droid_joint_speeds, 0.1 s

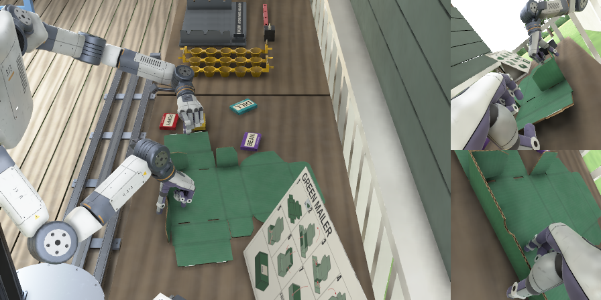R joints 29 23 -45 101 33 -81 12, 496 -73 27, -17 -13 -98, 79 57 -21, 46, tips 15 1 126, 14 81 129, 6 44 69, -10 41 61, -22 40 55. L joints 36 47 -51 63 139 -69 -102, 535 237 43, 7 -58 -82, -14 80 -58, 27, tips 16 -18 106, 16 -77 108, 6 -43 74, -10 -41 66, -21 -39 59. Torso joints 690. Base. Camera 594 -1327 1135, 3 80 -59, 100 -5 -1

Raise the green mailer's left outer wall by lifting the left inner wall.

[-0.01, 0.01, 0.00, 0.01, 0.00, 0.00, 0.00, 0.47, 0.000, 0.000, 0.000, 0.000, 0.000, 0.000, 0.000, 0.000, 0.000, 0.000, 0.000, 0.000, 0.000, 0.000, 0.000, 0.15, 0.09, 0.10, 0.34, 0.03, -0.24, 0.17, 0.72, 0.000, 0.000, 0.000, 0.000, 0.000, 0.000, 0.000, 0.000, 0.000, 0.000, 0.000, 0.000, 0.000, 0.000, 0.000, 0.001, 0.000, 0.000, 0.00]
